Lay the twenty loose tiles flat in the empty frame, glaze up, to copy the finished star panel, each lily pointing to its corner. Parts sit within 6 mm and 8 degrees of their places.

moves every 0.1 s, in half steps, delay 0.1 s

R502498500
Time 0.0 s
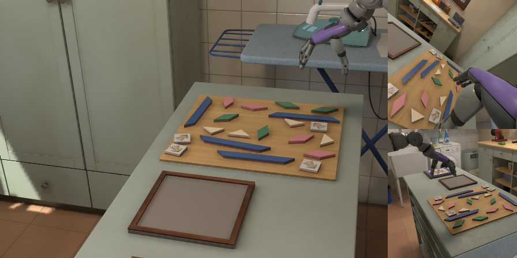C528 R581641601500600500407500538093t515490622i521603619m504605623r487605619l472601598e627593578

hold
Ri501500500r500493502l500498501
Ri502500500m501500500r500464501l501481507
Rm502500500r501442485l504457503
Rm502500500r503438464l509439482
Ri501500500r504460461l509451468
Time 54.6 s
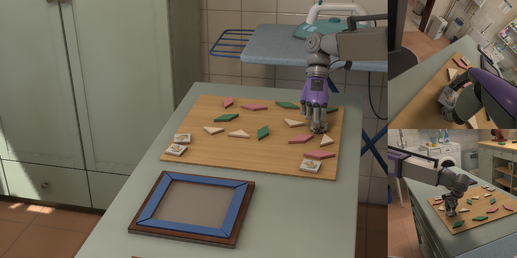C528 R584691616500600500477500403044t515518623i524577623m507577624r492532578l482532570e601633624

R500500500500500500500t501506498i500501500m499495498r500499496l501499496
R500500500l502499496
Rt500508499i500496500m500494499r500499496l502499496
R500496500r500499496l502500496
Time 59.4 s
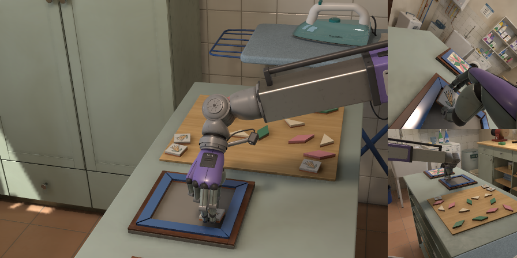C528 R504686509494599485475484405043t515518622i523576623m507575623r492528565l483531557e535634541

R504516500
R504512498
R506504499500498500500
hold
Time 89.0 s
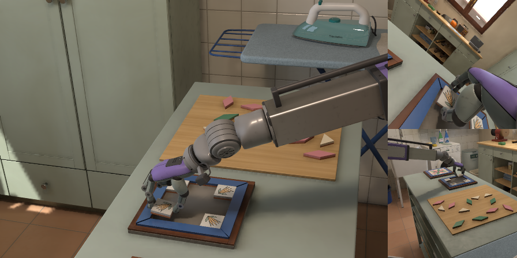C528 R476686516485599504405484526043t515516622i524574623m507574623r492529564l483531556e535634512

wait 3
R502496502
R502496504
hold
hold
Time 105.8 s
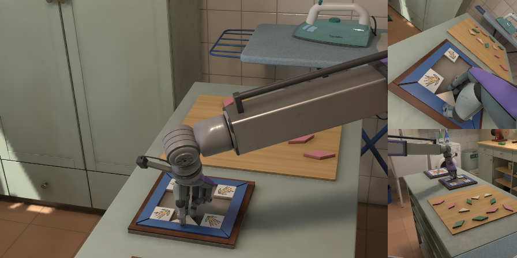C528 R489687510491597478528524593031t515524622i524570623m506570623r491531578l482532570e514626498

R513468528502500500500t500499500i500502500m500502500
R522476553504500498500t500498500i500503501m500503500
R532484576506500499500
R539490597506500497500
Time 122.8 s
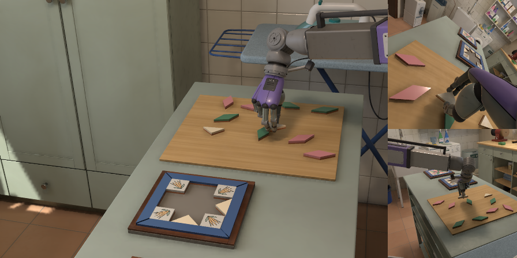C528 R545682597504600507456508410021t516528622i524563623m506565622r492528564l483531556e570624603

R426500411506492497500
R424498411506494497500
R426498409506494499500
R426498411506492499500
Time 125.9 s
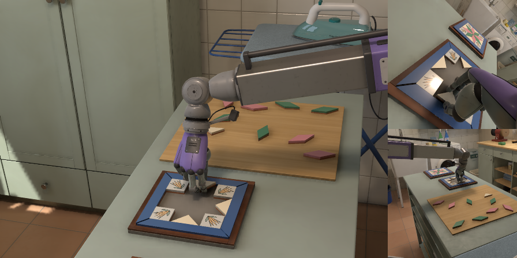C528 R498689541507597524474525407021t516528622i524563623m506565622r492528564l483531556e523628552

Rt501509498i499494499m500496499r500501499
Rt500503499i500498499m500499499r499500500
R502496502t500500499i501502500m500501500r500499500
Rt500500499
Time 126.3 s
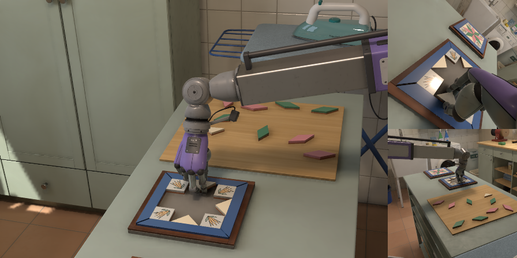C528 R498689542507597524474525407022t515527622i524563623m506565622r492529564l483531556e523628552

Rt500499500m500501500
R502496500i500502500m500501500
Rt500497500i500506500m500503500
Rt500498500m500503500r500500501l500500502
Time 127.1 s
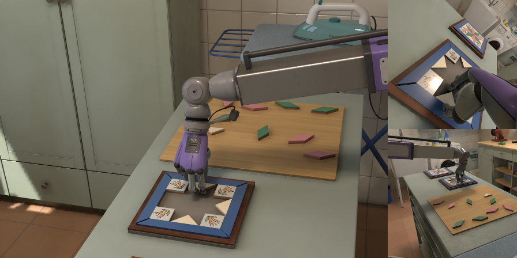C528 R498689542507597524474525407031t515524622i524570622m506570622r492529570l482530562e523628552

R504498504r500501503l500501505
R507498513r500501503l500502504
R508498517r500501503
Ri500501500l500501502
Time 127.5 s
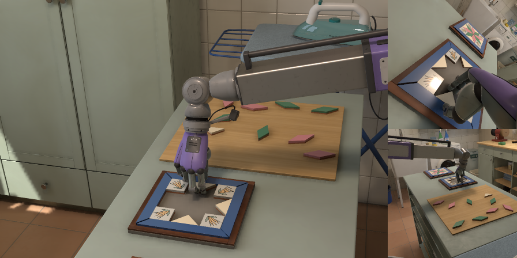C528 R499689543507597524474525407031t515524622i524570623m506571623r492530576l482532568e523628554

R502498502r500501502l500500502
R500496496m500499500
R500490496492500503500
R502480500479500506500
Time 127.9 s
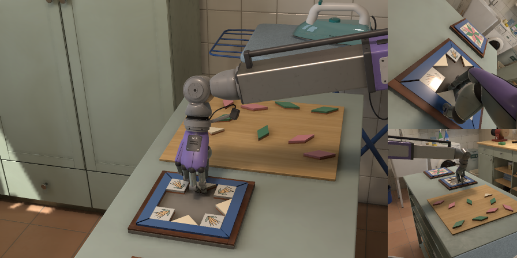C528 R499689543506597523474524406032t515524622i524571623m506571623r492531578l482532570e524628554

R503474506469500509500
R505474509465500510500
R503480506471500509500
R504488504
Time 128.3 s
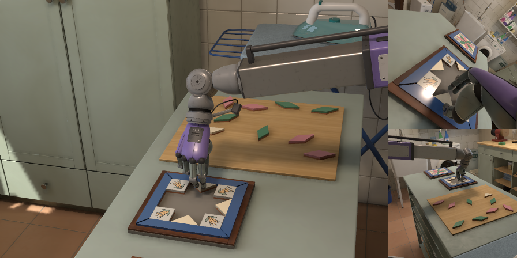C528 R499685543501600503473504404032t515524622i524571623m506571623r492531578l482532570e526628564

hold
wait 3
R502498500
R502500500
hold
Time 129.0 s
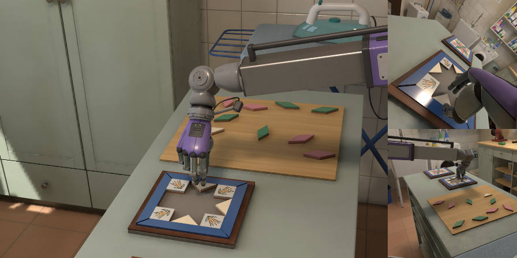C528 R499684543500600500473500404032t515524622i524571623m506571623r492531578l482532570e526628564

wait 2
Rt500499500i500501500
Rt500492502i499510500m499492497
Rt499480502i496521499m499480488
Rt500475501i493527496m500471475
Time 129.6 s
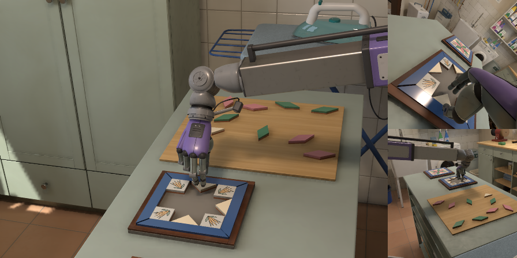C528 R499684543500600500473500404036t515520623i523577623m506567621r492531578l482532570e526629564

Rt501476499i494523495m501477472
Rt500482498i495513496m501487482
Ri498505498m501494491
Rm500496493
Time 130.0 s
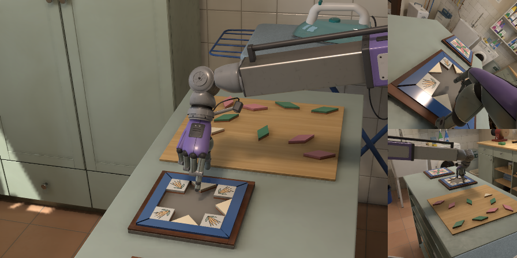C528 R499684543500600500473500404063t515493623i516603619m506540594r492531578l482532570e526629564

hold
hold
Rm500500498
hold
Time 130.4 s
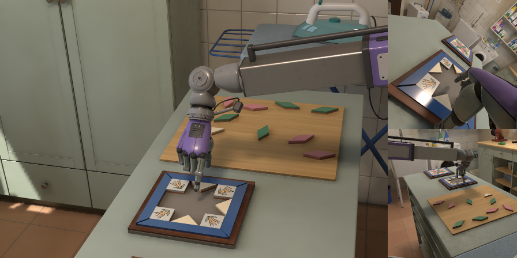C528 R499684543500600500473500404065t515490622i516603618m506536587r492531578l482532570e526629564

R504498500t500502500i499493502
R517498510500498500500t500505500i499483496
R532500524500496500500t501509500i500480490
R556502543500494502500t500510500i501482486
R572504556500492502500t500510499i502488489
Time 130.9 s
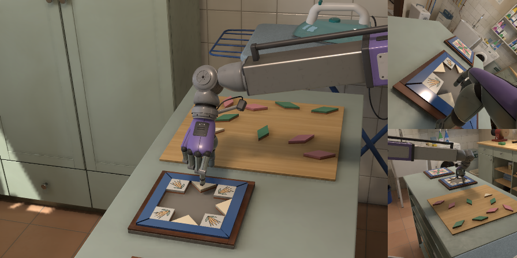C528 R504685547500600500476500403046t515498622i515582610m506536587r492531578l482532570e531629568

R589504568500490500500t500510494i501496495
R596504573500490498500t500511488i500497498
R598504576500490498500t500511487
R600500578500488498500t501511489i500499500
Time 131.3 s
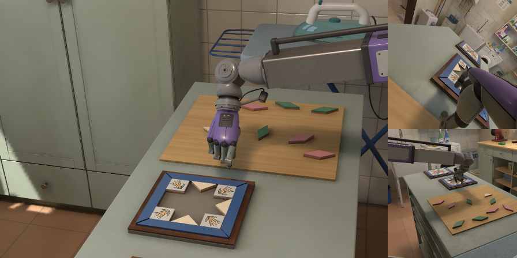C528 R522686561499600499482499402030t515512612i516576605m506536587r492531578l482532570e546630580

R600498580502488498500t500501501i500498500r500500499
R600498580502488498500t500502502i501495499m500499498r500499497l501500499
R598500577502490498500t500502498i500499500m500500501r500500499l501500501
R600498578500488498500t501503496i500501500m500500501
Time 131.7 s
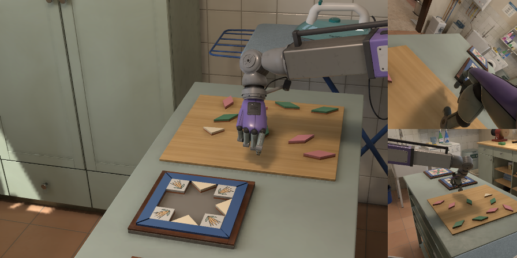C528 R541686577499600500489500401023t516517610i517573605m506536586r492531577l482532569e561629592

R600498578500488498500r500500501
R598500577500488498500t501502498
R591510571502490498500
R580520561502492498500l500501500
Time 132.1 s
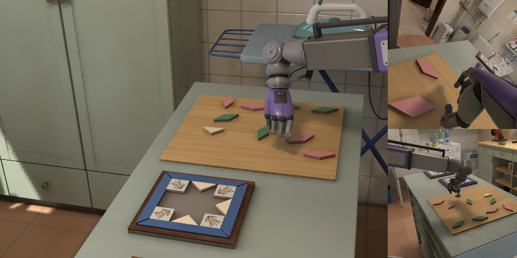C528 R559686592499600500497499400021t517520606i517576605m506536587r492531579l482532571e576630604

R561520547502494498500
R541516533500494498500
R522508519
hold
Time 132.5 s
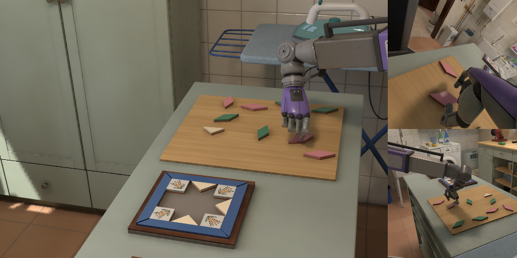C528 R568690599499600500500500400021t517520606i517576605m506536587r492531579l482533570e582633610

hold
hold
hold
R500506500
R500514500
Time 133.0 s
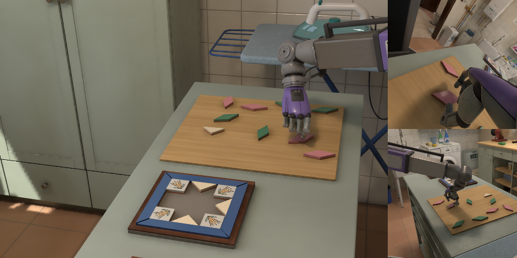C528 R568690599500600500500500400021t517520606i517576605m506536587r492531579l482533570e582633611

R500524500
R502524500
R502516500
R502506500
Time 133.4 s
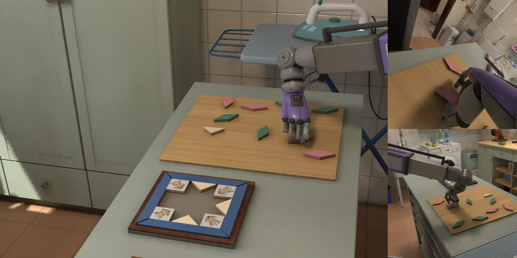C528 R568695599500600500500500400021t517520606i517576605m506536587r492531579l482533570e582637611

hold
Rt500501499i500498500
Rt500504498i500495500
Rt501508499i501492500
Rt501504499i501495500
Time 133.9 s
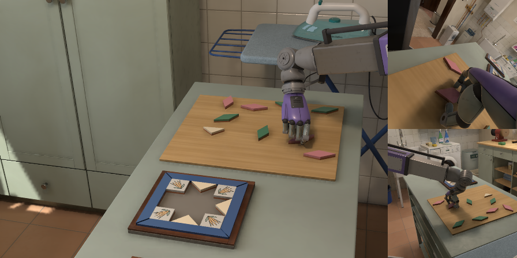C528 R568695599500600500500500400017t517522604i517573605m506536587r492531579l482533570e582637611

Rt501504500i501495500
Rt499499500i500498499m500500499r500500499
Rt499502499i500496498m500499496r500499496l501499497
Rm500498496l501499496
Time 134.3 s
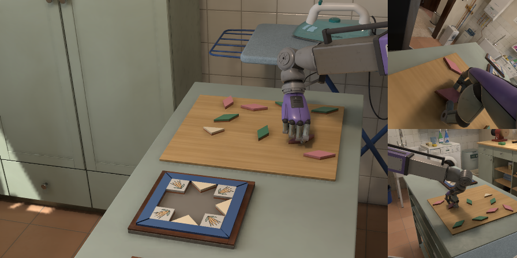C528 R568695599500600500500500400013t517524604i517569605m506536586r492531578l482532570e582637611

Rt501505498i501495498m500498496r500499496l502499496
Rm500498496r500499496l501499496
Rm500498496r500499496l501499496
Rt500504499m500499496r500499496l501499496
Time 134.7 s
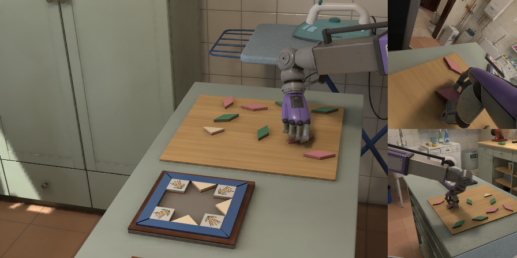C528 R568695599500600500500500400011t518525604i518569605m506533581r492530573l483531564e582637611

Rm501499496r500499496l501500497
Rm501499496r500499496l501500497
R500492500
R500478500m500500497r500500496
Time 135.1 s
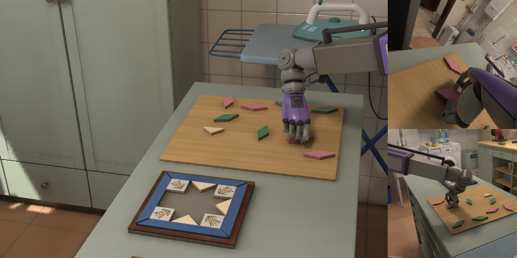C528 R568695599500600500500500400010t517525604i518569605m507532576r492529569l484530560e582637611

R497468494500502500500
R488466485
R471470469500504500500m500500498r500500497
R453478448500506500500
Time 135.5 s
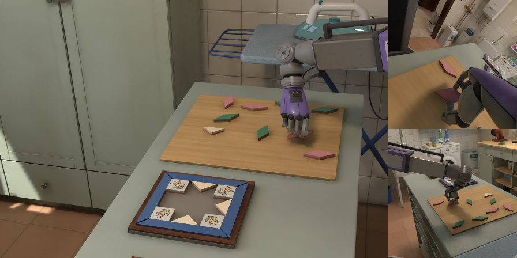C528 R566689596500600500499500400010t517525604i518569605m507532574r492529567l484530559e580632608

R437484431500508500500
R429492419500510500500
R421496413500510502500
R420498410500510502500
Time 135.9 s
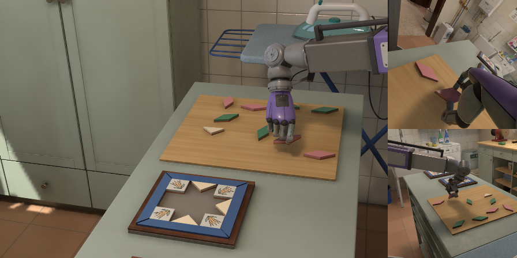C528 R552687581501600501493501400010t517525604i518569605m507532573r492529567l484530559e570630595

R421498413500510502500
R421498413500512502500
R420498410498512502500
R420498410498510502500
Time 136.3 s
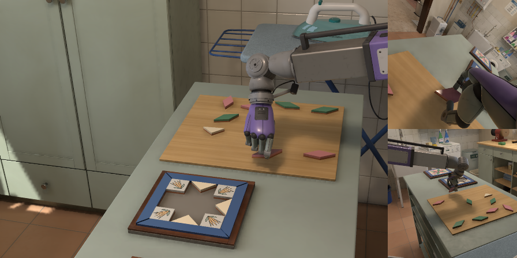C528 R537687564501600501486501401010t517525604i518569605m507532573r492529567l484530559e558630580

R421498413498510502500
R421498413500510502500
R421500413500512502500
R420500410500512502500
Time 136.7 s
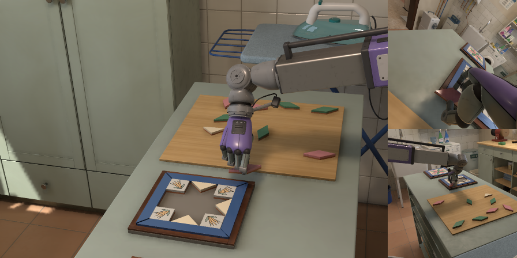C528 R521687546501600501479501402010t517525604i518569605m507532573r492529567l484530559e546630566

R425504415498510502500
R432512424498508502500
R446518442500508502500
R461516457500506502500
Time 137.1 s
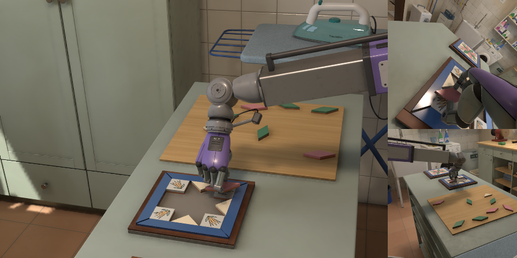C528 R508689531502600501473501404010t517525604i518569605m507532573r492529567l484530559e535632553

R479510475
R491504489
hold
hold
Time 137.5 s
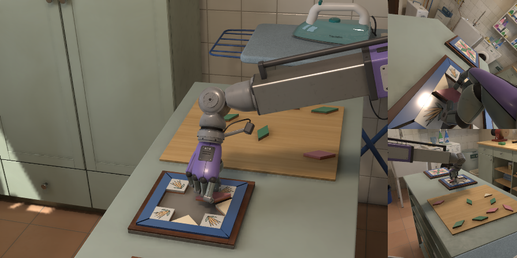C528 R504691527501600500472501404010t517525604i518569605m507532573r492529567l484530559e532634550

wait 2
R504500502498502502500
R504504502
R504506502498502500500
R502504502
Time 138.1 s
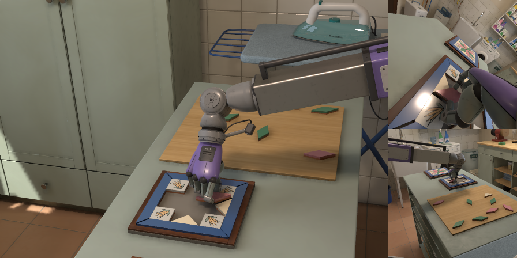C528 R505692528500600499471499404010t517525604i518569605m507532573r492529567l484530559e533635551

R504502502
R506500501
hold
Rt500503498i500497499
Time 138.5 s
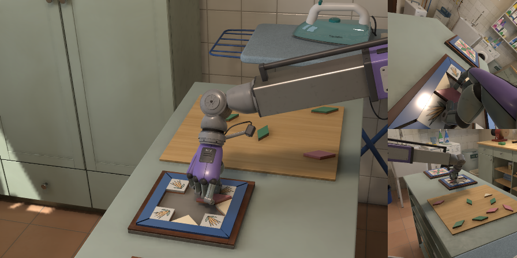C528 R505693528501600499471499404010t517525604i518569605m507532573r492529567l484530559e533636551

R502496500t500501500i500499500r500500499l500501500
Rt500499500i500501500r500500501l500500501
Rr499500500l500500501
R502496502t500498500i500501500r500500499l500499500
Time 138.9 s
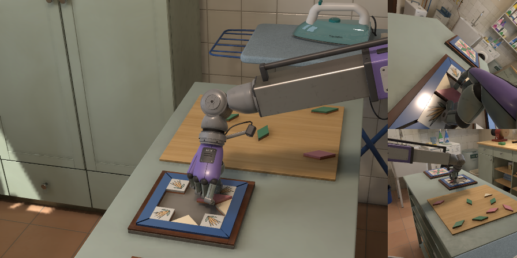C528 R505692528501600499471499404011t517525605i517570605m507532573r492529567l483531559e533636551

Rr500500499
Rt500497501i500503500m500501504r500500502l500500502
Ri499504500m499502508r500500504l500501506
Rt499498500m499502509r500500505l500501505
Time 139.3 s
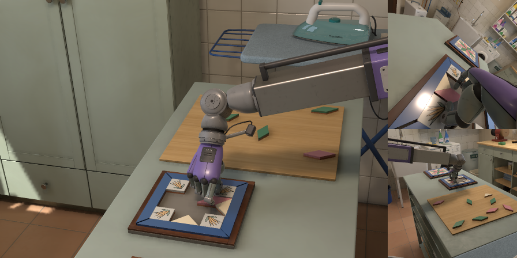C528 R505692528501600499471499404015t517522605i517572605m507533575r492529568l483530560e533635551

Rm499503508l500502508
Rm500502506r499501503
Rm500501503r499501503l500501506
R502490500m500501503r499501503
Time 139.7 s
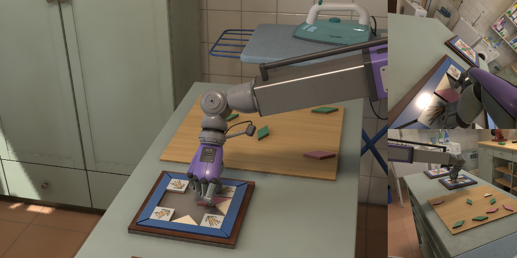C528 R505692528501600499471499404019t517521605i517575605m506536584r492529574l482532567e533635551

R502478500r500501502
R509468505r500501502l500501502
R521466512500502500500r500501501
R539474527500504500500t500499501i500501500
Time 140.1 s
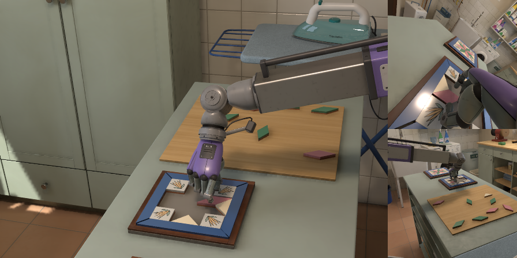C528 R506688528501600499471499404019t517521605i517575605m506536586r492531578l482532570e535631552

R562486541500506500500
R582494556500506500500
R596498563500506500500
R603500568500508500500
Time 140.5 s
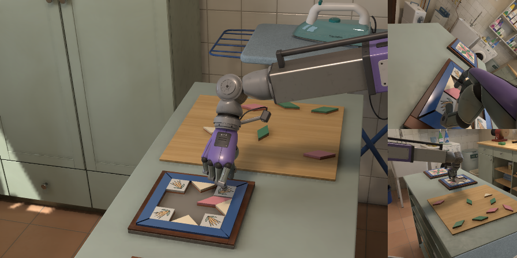C528 R518686537500600499467499406021t517520606i517576605m506536586r492531578l482532570e550629560

R605500570500508500500
R605498570502508500500
R603498570502506498500
R605498570502506498500
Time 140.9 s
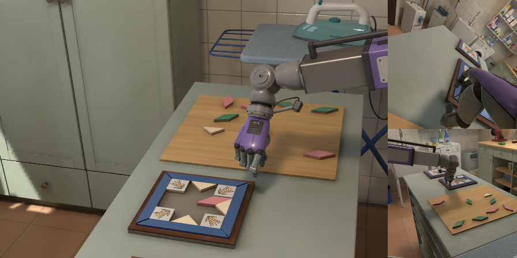C528 R538686550499600499462499408021t517520606i517576605m506536586r492531578l482532570e570629570

R605500570500508498500
R607500570500508498500
R605500570500508498500
R597504567502506500500
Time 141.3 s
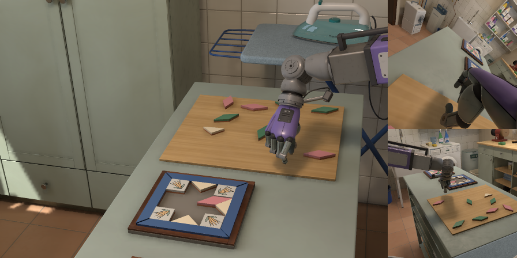C528 R558686564499600499457499410021t517520606i517576605m506536586r492531578l482532570e590628580

R590516560502506500500
R573522549500506498500
R552520534
R530512521
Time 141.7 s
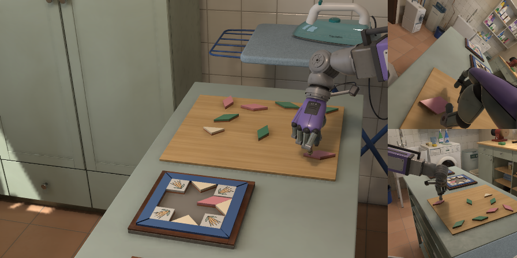C528 R574689575499600499453499412021t517520606i517576605m506536586r492531578l482532570e603631587

R513506510502500498500
hold
R500498500
hold
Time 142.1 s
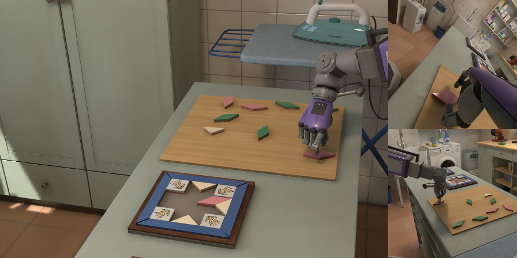C528 R577690577500600500453500412021t517520606i517576605m506536586r492531578l482532570e604631588

hold
hold
R500500500
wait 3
R500506500
R500514500
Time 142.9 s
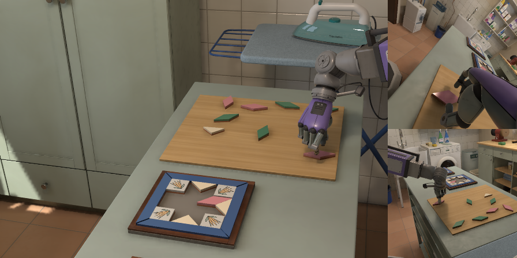C528 R577690577500600500453500412021t517520606i517576605m506536586r492531578l482532570e604631588

R500522500
R500524500
R500518500
hold
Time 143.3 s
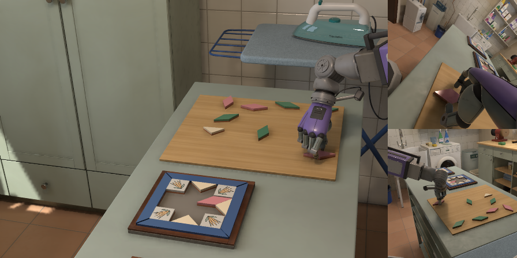C528 R577694577500600500453500412021t517520606i517576605m506536586r492531578l482532570e604635588

hold
Rt500502499i500498500
Rt501505498i501495500
Rt501508498i501491500
Rt501504499i501495500
